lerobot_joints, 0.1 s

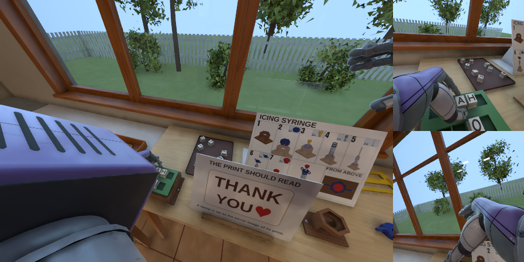R joints 72 39 -21 118 -92 64 -127, 427 -34 492, -11 85 -52, 89 32 33, 96, tips 15 -12 123, 21 106 124, 4 106 125, -13 107 122. L joints -35 26 45 120 84 -54 2, 245 374 74, 21 -58 -79, -94 -34 0, 19, tips 15 -23 124, 16 -71 125, 7 -43 68, -10 -42 60. Torso joints 515. Base. Camera 99 51 559, 60 46 -65, 61 -79 0
{"right_j1.pos": 72.0, "right_j2.pos": 39.5, "right_j3.pos": -21.4, "right_j4.pos": 117.8, "right_j5.pos": -92.5, "right_j6.pos": 64.4, "right_j7.pos": -126.9, "right_grip.pos": 100, "right_thumb_x.pos": 15.0, "right_thumb_y.pos": -12.0, "right_thumb_z.pos": 123.1, "right_index_x.pos": 21.1, "right_index_y.pos": 105.6, "right_index_z.pos": 124.2, "right_middle_x.pos": 4.0, "right_middle_y.pos": 106.3, "right_middle_z.pos": 125.3, "right_ring_x.pos": -12.5, "right_ring_y.pos": 106.7, "right_ring_z.pos": 121.6, "left_j1.pos": -35.1, "left_j2.pos": 25.9, "left_j3.pos": 44.8, "left_j4.pos": 120.3, "left_j5.pos": 84.1, "left_j6.pos": -53.5, "left_j7.pos": 1.6, "left_grip.pos": 20, "left_thumb_x.pos": 15.2, "left_thumb_y.pos": -23.2, "left_thumb_z.pos": 124.0, "left_index_x.pos": 15.6, "left_index_y.pos": -70.6, "left_index_z.pos": 125.1, "left_middle_x.pos": 6.8, "left_middle_y.pos": -43.4, "left_middle_z.pos": 68.2, "left_ring_x.pos": -9.9, "left_ring_y.pos": -41.6, "left_ring_z.pos": 60.0, "t1.pos": 515.0, "forward.pos": 0.0, "left.pos": 0.0, "turn_left.pos": 0.0}

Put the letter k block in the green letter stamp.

{"right_j1.pos": 72.0, "right_j2.pos": 39.5, "right_j3.pos": -21.4, "right_j4.pos": 117.8, "right_j5.pos": -92.5, "right_j6.pos": 64.4, "right_j7.pos": -126.9, "right_grip.pos": 100, "right_thumb_x.pos": 14.9, "right_thumb_y.pos": -12.0, "right_thumb_z.pos": 123.1, "right_index_x.pos": 21.1, "right_index_y.pos": 105.6, "right_index_z.pos": 124.3, "right_middle_x.pos": 3.9, "right_middle_y.pos": 106.3, "right_middle_z.pos": 125.3, "right_ring_x.pos": -12.6, "right_ring_y.pos": 106.7, "right_ring_z.pos": 121.6, "left_j1.pos": -35.2, "left_j2.pos": 25.9, "left_j3.pos": 44.9, "left_j4.pos": 120.5, "left_j5.pos": 84.1, "left_j6.pos": -53.6, "left_j7.pos": 1.7, "left_grip.pos": 20, "left_thumb_x.pos": 15.4, "left_thumb_y.pos": -22.3, "left_thumb_z.pos": 124.0, "left_index_x.pos": 15.5, "left_index_y.pos": -71.3, "left_index_z.pos": 124.9, "left_middle_x.pos": 5.8, "left_middle_y.pos": -43.3, "left_middle_z.pos": 72.3, "left_ring_x.pos": -9.9, "left_ring_y.pos": -40.6, "left_ring_z.pos": 65.0, "t1.pos": 515.0, "forward.pos": 0.0, "left.pos": 0.2, "turn_left.pos": 0.0}
